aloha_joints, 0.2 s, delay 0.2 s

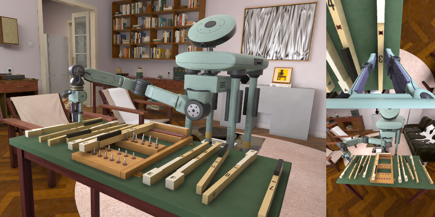R joints 80 103 -82 63 -81 103 -20, 650 -461 937, 0 1 -100, 9 -100 -1, 24. Torso joints 591. Base. Camera 1246 670 1229, -73 -66 -18, -67 74 4
[1.394, 1.802, -1.430, 1.097, -1.419, 1.800, -0.355, 0.20, 0.591, 0.000, 0.000, 0.000]

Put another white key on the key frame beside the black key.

[1.401, 1.788, -1.437, 1.113, -1.426, 1.785, -0.350, 0.20, 0.591, 0.000, 0.000, 0.000]
